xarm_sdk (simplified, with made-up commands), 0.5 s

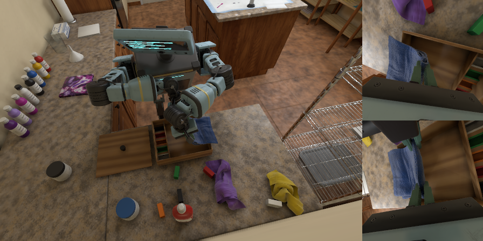R 450 40 1024, 42 27 -87, -2 -95 -31, 8. L 558 37 1021, 0 30 -95, 0 -95 -30, 9. Base. Camera 964 -53 1763, -57 7 -82, 19 98 -5
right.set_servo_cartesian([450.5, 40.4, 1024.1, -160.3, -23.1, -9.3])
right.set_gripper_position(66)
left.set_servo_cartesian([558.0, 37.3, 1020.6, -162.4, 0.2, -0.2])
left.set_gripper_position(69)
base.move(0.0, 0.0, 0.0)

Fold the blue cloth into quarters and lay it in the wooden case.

right.set_servo_cartesian([450.1, 38.2, 1022.5, -160.0, -23.0, -9.4])
right.set_gripper_position(47)
left.set_servo_cartesian([558.7, 35.5, 1019.3, -162.1, 0.3, -0.1])
left.set_gripper_position(52)
base.move(0.0, 0.2, 0.0)
